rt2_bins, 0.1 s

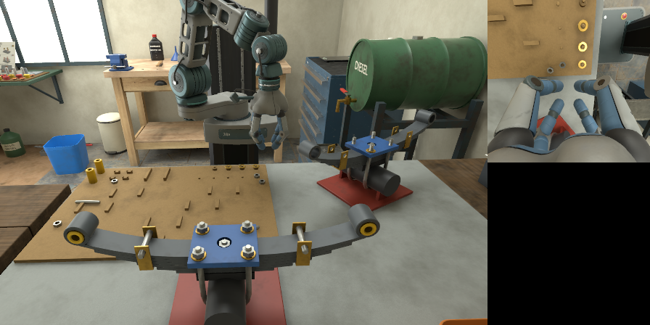R 391 118 123, 0 1 -100, -67 74 0, 34, tips 0 -27 158, 27 0 158, 0 27 158, -26 0 157. Base. Camera 1216 36 487, -89 1 -46, 2 100 -2

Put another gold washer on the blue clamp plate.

0 122 111 120 128 128 128 200 128 128 128 128 128 128 128 128 128 128 128 128 128 128 128
